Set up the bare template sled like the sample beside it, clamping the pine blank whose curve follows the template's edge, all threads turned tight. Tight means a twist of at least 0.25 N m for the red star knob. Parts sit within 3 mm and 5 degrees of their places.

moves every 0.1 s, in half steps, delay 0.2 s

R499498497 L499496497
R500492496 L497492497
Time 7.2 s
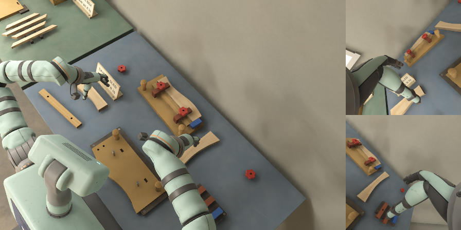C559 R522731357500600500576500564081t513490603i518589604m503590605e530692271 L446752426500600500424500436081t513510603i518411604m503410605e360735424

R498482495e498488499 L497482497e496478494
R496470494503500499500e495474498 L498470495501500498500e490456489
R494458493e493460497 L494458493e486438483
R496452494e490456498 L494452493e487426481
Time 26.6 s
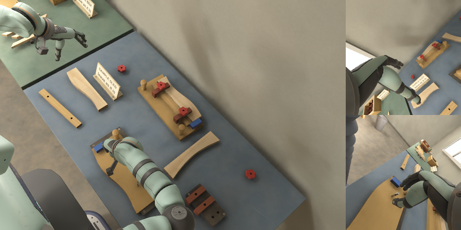C559 R464779372497600501437498577034t513516605i518563605m503563605e516714299 L435705428500600500423500437081t513510603i518411604m503410605e341650405

B500480500
hold
hold
hold
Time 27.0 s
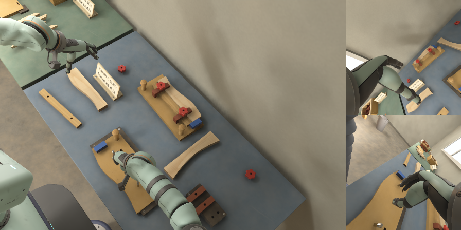C559 R472779362497600500437498577034t513516605i518563605m503563605e526714288 L443705419500600500423500437081t513510603i518411604m503410605e350651393

hold
hold
hold
hold
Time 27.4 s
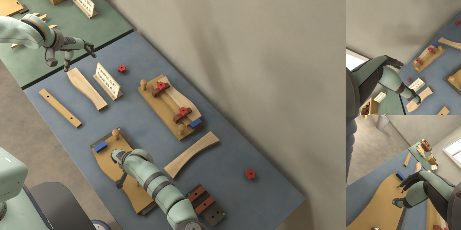C559 R471779364498600500437499577034t513516605i518563605m503563605e526714288 L441705421500600500423500437081t513510603i518411604m503410605e351651393

hold
hold
hold
R517496486500516500500 L486520502t500495501i500505501m500505500
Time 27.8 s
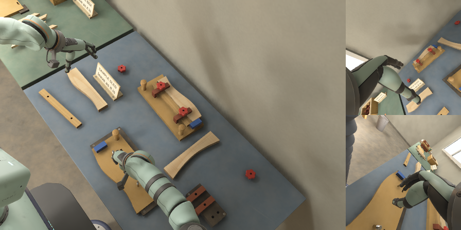C559 R471779363498600500437498577034t513516605i518563605m503563605e526714288 L442705420500600500423500437081t513510603i518411604m503410605e351651393

R537494470500534500500 L469546510500496500500t500490501i500510501m500511500
R556492457500552500500 L453570518500494500500t500489501i500512501m500512500
R570492450501568498500 L441592524502494501500t500487500i500512500m500512500e459550515
R576492446499574497500 L437602525502494501500t500497500i500501500m500501500
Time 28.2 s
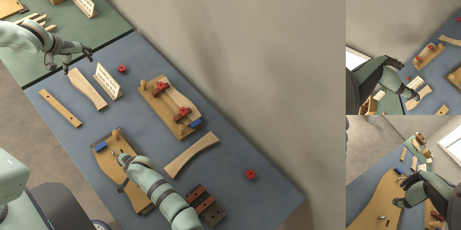C559 R477778360498600500451499587034t513516605i518563605m503563605e528714283 L437713423500600500424500435073t513504605i518419606m503418605e347655395

R579490445498574499500 L432602525502494501500t500487500i500508500m500504500
R580490443500574500500 L432602525500494500500t500497500i500503500m500504500
R581492444501576498500 L433604528499494502500t500496500
R579494445499576497500 L433604529501492503500t500497500i500502500m500502500
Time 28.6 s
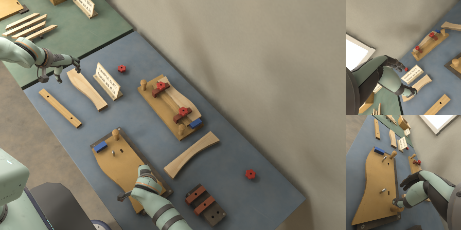C559 R494777348499600501505499600034t513516605i518563605m503563605e532717265 L423736429501600500427501432055t513493605i518427606m503424605e341660395

R575494448496572498500 L434604530502494501500t501485498i500509499m500504499
R566492455498564499500 L434604530502494501500t500497500i500502500m500502500
R554492461498554499500 L438604527501494503500t500504500i500498500m500501500
R542496468498540499500 L446608522502494501500
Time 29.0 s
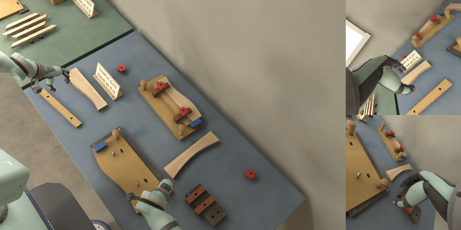C559 R511775337500600501557499582034t513516605i518563605m503563605e532718252 L409760436501600499430500429040t513484604i518433605m504429605e340666399

R529498478498528499500 L455610517502496501500
R515498487498514499500 L471600511
L487584505
L496562500
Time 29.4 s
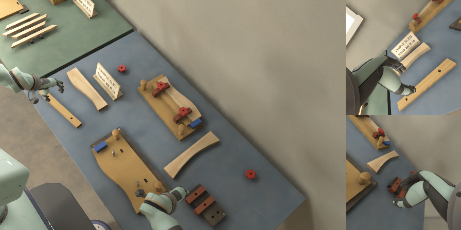C559 R520775331500600500577500564034t513516605i518563605m503563605e532718248 L397787441500600499433499426049t513491605i518429605m504429605e339686407

R499498497500500500500 L498542499502498501500
L499520497
hold
hold
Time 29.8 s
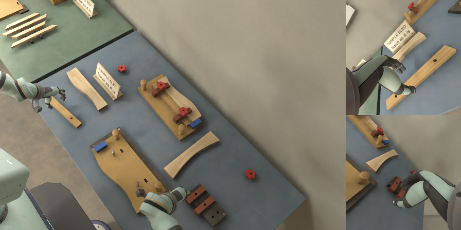C559 R520775331500600500577500563034t513516605i518563605m503563605e532718248 L396798441500600499433500426049t513491605i518429605m504429605e339695409

hold
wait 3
L501494498
L499492497
L500494496
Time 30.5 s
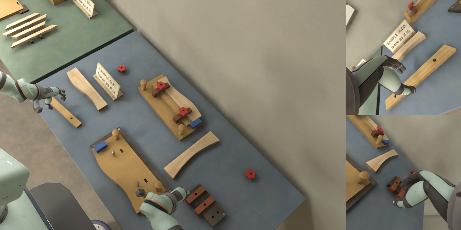C559 R520775331500600500577500564034t513516605i518563605m503563605e532718248 L397798441500600500433500426049t513491605i518429605m504429605e339695409

hold
hold
hold
L501504498t500495500i500505500m500505500
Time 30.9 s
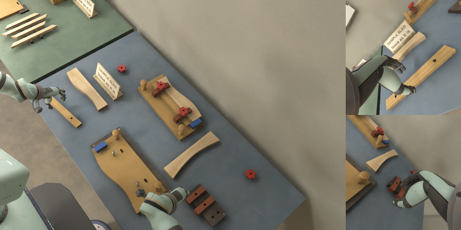C559 R520775331500600500577500564034t513516605i518563605m503563605e532718248 L397797441500600500433500426049t513491605i518429605m504429605e339695409

L501514498
L501520498m500505500
L501520498t500496500i500505500m500505500
L501522498t500496500i500505500m500505500
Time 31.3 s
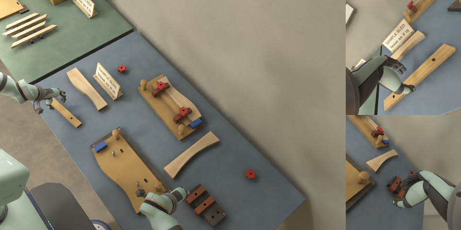C559 R520775331500600500577500564034t513516605i518563605m503563605e532718248 L397800441500600500433500426042t513488605i518433606m504433605e339697409

L501522498t500496500i500506500m500505500
L499516497t500496500i500506500m500505500
L499510497t500496500i500506500m500505500
Lt500496500i500506500m500505500
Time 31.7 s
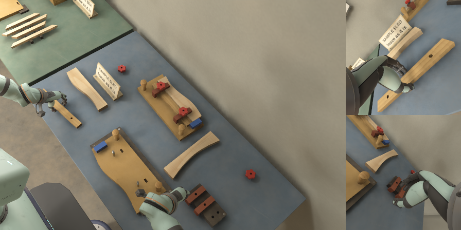C559 R520775331500600500577500564034t513516605i518563605m503563605e532718248 L397806441500600499433500426031t513483605i518440606m504440605e339703409

Lt500495500i500506500m500505500
Lt499500500i500501500m500503500
Lt500490498i500507498m500502499
Lt501480494i500512496m500505498
Lt503472491i499517494m500507497
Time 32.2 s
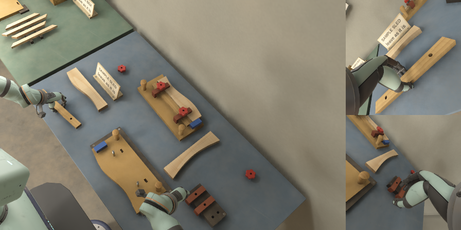C559 R520775331500600500577500564034t513516605i518563605m503563605e532718248 L397807441500600500433500426025t513482605i518444606m504444606e339704409

Lt503474491
Lt503473491i499518494m500509497
hold
hold
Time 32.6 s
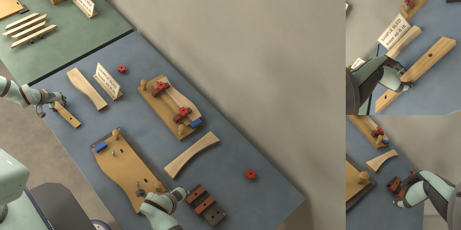C559 R520775331500600500577500564034t513516605i518563605m503563605e532718248 L397807441500600500433500426022t513480604i517445606m503444605e339704409

hold
L501478498
L501458498
L500434496
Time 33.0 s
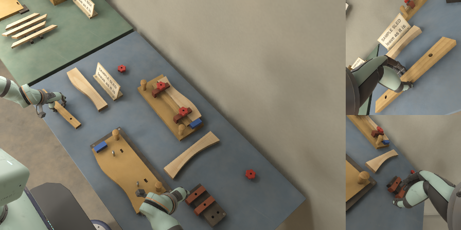C559 R520775331500600500577500564034t513516605i518563605m503563605e532718248 L397807441500600500433500426022t513480605i518445606m503444605e339704409

L503416493502502501500
L521402477
L543400458501502498500
L566430435498504499500
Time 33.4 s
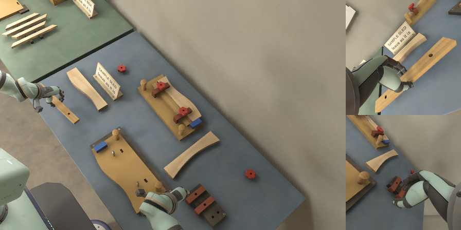C559 R520775331500600500577500564034t513516605i518563605m503563605e532718248 L398794441500600500433500426022t513480605i518445606m503444605e339692408

L586464418498506499500
L594486410498506499500
L595494408500506500500e537578536
L594496410501506498500
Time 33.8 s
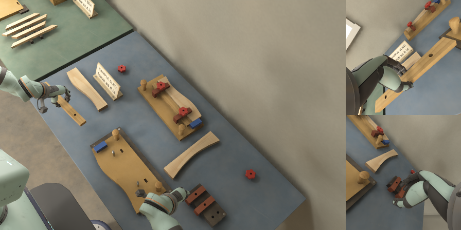C559 R520775331500600500577500564034t513516605i518563605m503563605e532718248 L412779428500600500431500428022t513480605i518445606m503444605e340686408

L596496411499506497500
L595496408498506499500
L595496408500506500500
L595496408501506498500e619598508
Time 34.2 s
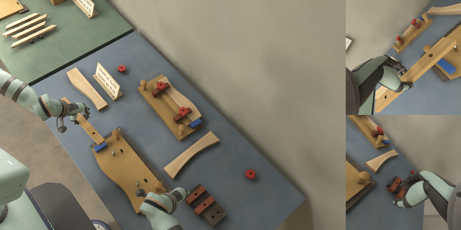C559 R520775331500600500577500564034t513516605i518563605m503563605e532718248 L435778406501600499428500431022t513480605i518445606m503444605e356711417

L594496410501506498500e629584495
L594498410500506500500e633576480
L591500411500506500500e630566468
L578508421e608552462
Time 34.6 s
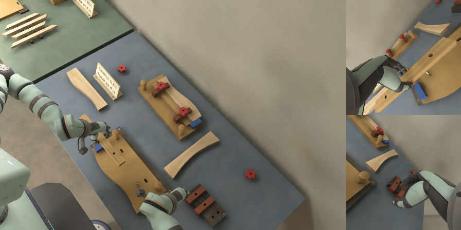C559 R520775331500600500577500564034t513516605i518563605m503563605e532718248 L454778389501600500425500434022t513480605i518445606m503444605e376727418

L562516438499504497500
R498496499 L536524463
L512532483
L500526496
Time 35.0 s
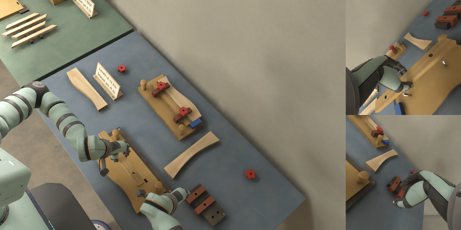C559 R520775331500600500577500564034t513516605i518563605m503563605e532717248 L473782371501600499423500437022t513480605i518445606m503444605e401740408

L497516501
L497508501
L498504499
L498502499
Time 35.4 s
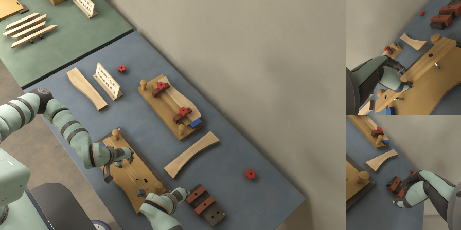C559 R520775331500600500577500564034t513516605i518563605m503563605e532717248 L474787370501600499422500437022t513480605i518445606m503444605e401742407

hold
hold
hold
Lt504473491i498518493
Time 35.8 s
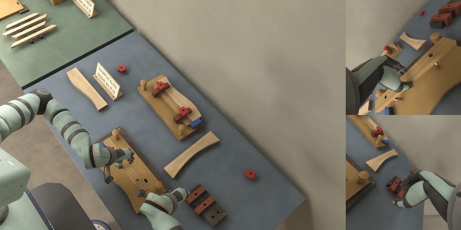C559 R520775331500600500577500564034t513516605i518563605m503563605e532717248 L474788370501600499422500437022t513480605i518445606m503444605e401743407

hold
hold
hold
hold
hold
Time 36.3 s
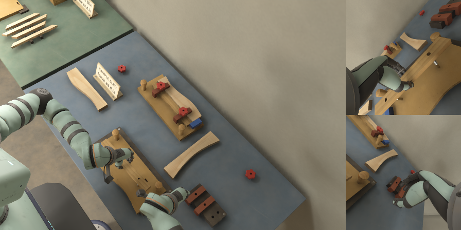C559 R520775331500600500577500564034t513516605i518563605m503563605e532717248 L474788370501600499422500437022t514480605i516445606m503445605e401743407

L498498499
Lt501473490
L496498500
hold
hold
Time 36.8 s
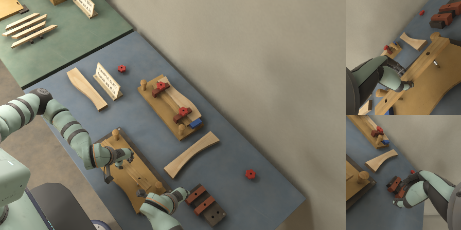C559 R520775331500600500577500564034t513516605i518563605m503563605e532717248 L474788370501600499422500437022t515480605i515445606m503445605e400743407

L498496499502500501500t500474491
hold
L499498497
L498500499
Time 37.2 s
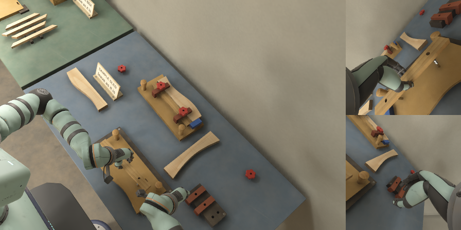C559 R520775331500600500577500564034t513516605i518563605m503563605e532717248 L474788370501600500422501437022t514480605i515445606m503445605e400743407

hold
hold
Lt500474491
hold
hold
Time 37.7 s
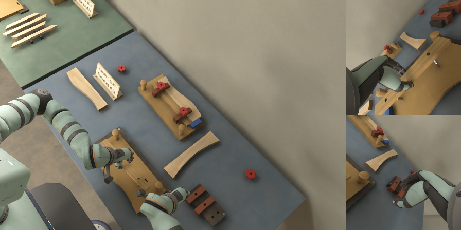C559 R520775331500600500577500564034t513516605i518563605m503563605e532717248 L474789370501600500422500437022t514480605i515445606m503445605e400743407

hold
L498498499
hold
Lt500474491
hold
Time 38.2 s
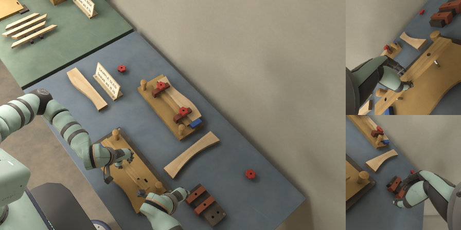C559 R520775331500600500577500564034t513516605i518563605m503563605e532717248 L474789370501600500422500437022t513480605i515445606m503445605e400743407

hold
L498498499
L498500499
hold
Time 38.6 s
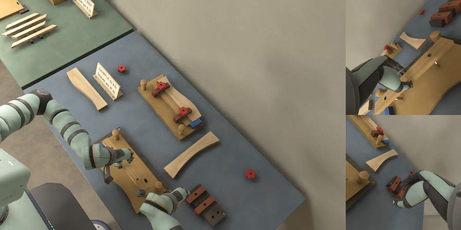C559 R520775331500600500577500564034t513516605i518563605m503563605e532717248 L474789370501600500422501437022t512479605i515445606m503445605e400743407

hold
hold
L499500497498500499500
L500504496498502499500
L500506496
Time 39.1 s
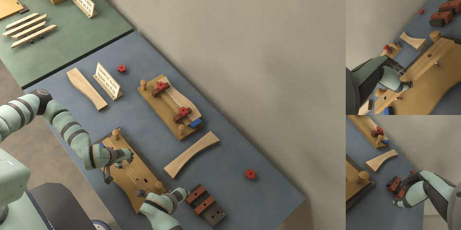C559 R520775331500600500577500564034t513516605i518563605m503563605e532717248 L474789370501600500422500437022t511479605i515445606m503445605e400743407

L499506497
L498504499
L498502499
L498502499
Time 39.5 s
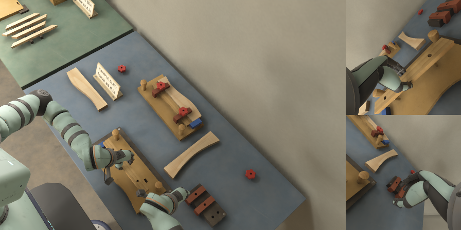C559 R520775331500600500577500564034t513516605i518563605m503563605e532717248 L474791369501600499422500438022t511479605i515445606m503445605e400744406

hold
hold
hold
hold
L498498499
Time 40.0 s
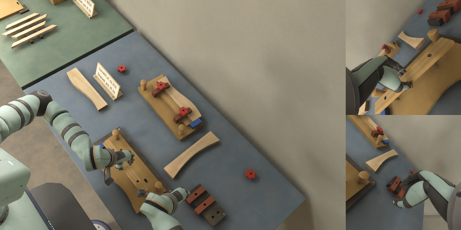C559 R520775331500600500577500564034t513516605i518563605m503563605e532717248 L474792369501600499422500438022t511479605i515445606m503444605e400744406

L498502499501500498500
L498506499503500499500
L498508499
L498508499e502498501
L498508499e502496501
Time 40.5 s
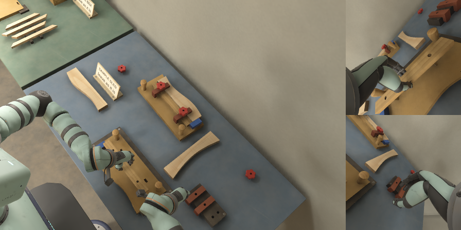C559 R520775331500600500577500564034t513516605i518563605m503563605e532717248 L474793370501600500422501437022t511480605i515445606m503444605e400745406

L498508499
L498506499
L496506498
L496508498
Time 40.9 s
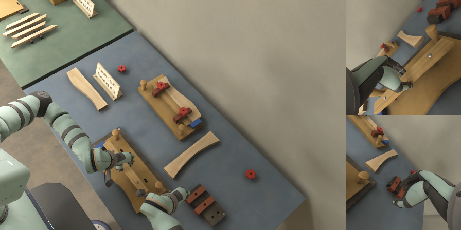C559 R520775331500600500577500564034t513516605i518563605m503563605e532717248 L474796370501600500422501437022t511480605i515445606m503444605e400745405

L498508499
L498508499
L498508499
L498506499
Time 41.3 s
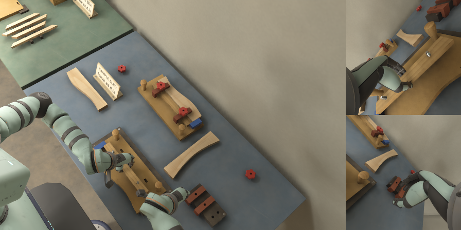C559 R520775331500600500577500564034t513516605i518563605m503563605e532717248 L474798370501600500422501437022t511480605i515445606m503444605e399746405

L498506499
L498508499
L498508499
L496508498
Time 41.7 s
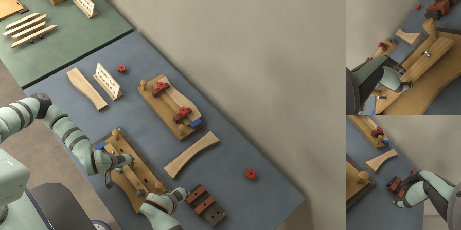C559 R520775331500600500577500564034t513516605i518563605m503563605e532717248 L474800369501600500422501437022t511479605i515445606m503444605e399746404

L498504499
L498500499
hold
hold
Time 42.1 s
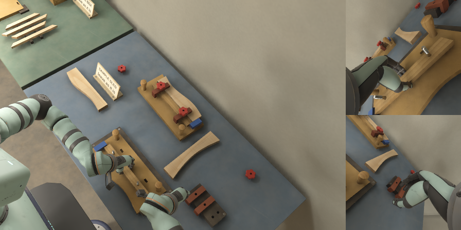C559 R520775331500600500577500564034t513516605i518563605m503563605e532717248 L474802369501600500422501437022t511479605i515445606m503444605e399747404

Lt501486496i501510497m500505498
L498496499t499500500i500501500m500501500
Lt500501500i500499500m500499500
L498494499t500501500i499498500m500498500
L498484499t500501500m500498500
L498472499t500502500i500498500m500497500e505490509
L498458499t501507500i501492500m500493500e506484511
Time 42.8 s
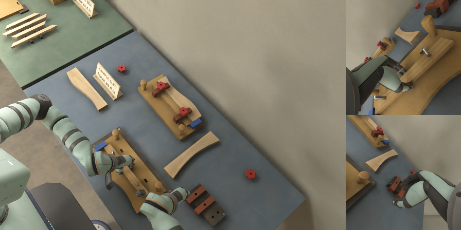C559 R520775331500600500577500564034t513516605i518563605m503563605e532717248 L474801369501600500422501437027t511482605i515443606m503442606e399747404

L498446499t501506500m501493500e506484511
L498430499t501504500i502494500e508480512
L498424499e511478514
L498434499e512480512
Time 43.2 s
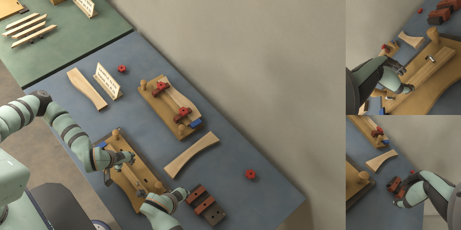C559 R520775331500600500577500564034t513516605i518563605m503563605e532717248 L474792369502600500422501438039t512487605i516436606m503436606e400744406

L498452499
L498474499
L498490499t500499500
hold
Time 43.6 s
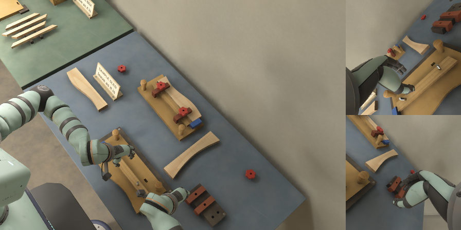C559 R520775331500600500577500564034t513516605i518563605m503563605e532718248 L474779370501600500422501438040t512488605i517434606m504435606e402740409

hold
B500501500
B500508500
B500522499
B500537499
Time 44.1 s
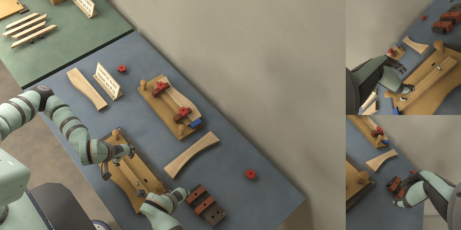C559 R520775331500600500577500564034t513516605i518563605m503563605e532717248 L474779369501600500422501438040t512487605i517434606m504435606e402740409

B500548499
B501554499
B501555498
B500550498
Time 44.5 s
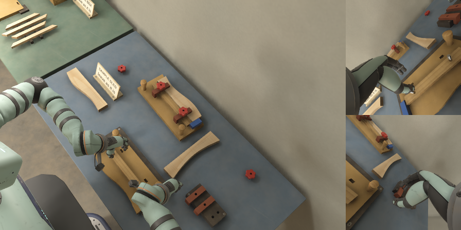C559 R509775344500600500577500563034t513516605i518563605m503563605e519718265 L463779383501600500422501438040t512487605i517434606m504435606e389740425

L507496490 B500540499
B500527500
B500512500
hold
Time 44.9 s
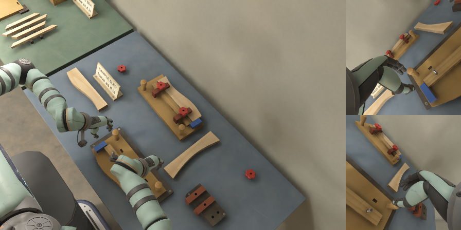C559 R496775361501600500578500563034t513516605i518563605m503563605e507717277 L450779400502600500421501438040t512487605i517434606m504435606e379740439

hold
hold
hold
hold
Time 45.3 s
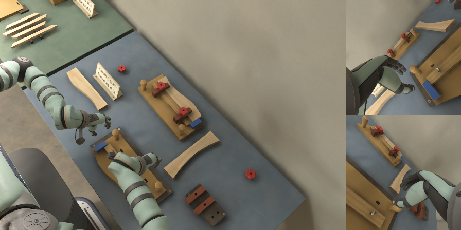C559 R496775360500600500578500563034t513516605i518563605m503563605e507717278 L450779399501600500421501438040t512487605i517434606m504435606e379740439

hold
hold
hold
hold
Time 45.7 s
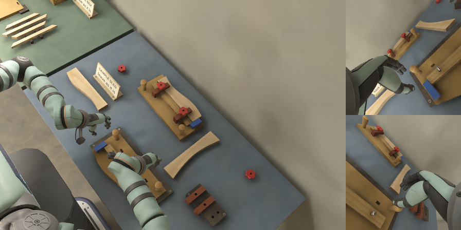C559 R495775361500600500578500563034t513516605i518563605m503563605e507718278 L449779400501600500422501438040t512487605i517434606m504435606e378740439

R525496493500518500500 L490498522t500501500i500499500m500499500
R554494491500538500500 L477498551t500507500i500493500m500493500
R583492486500556500500 L463496580t500513500i500488500m500488500
R604492482500570500500 L456498601500498500500t500515499i500486499m500485499
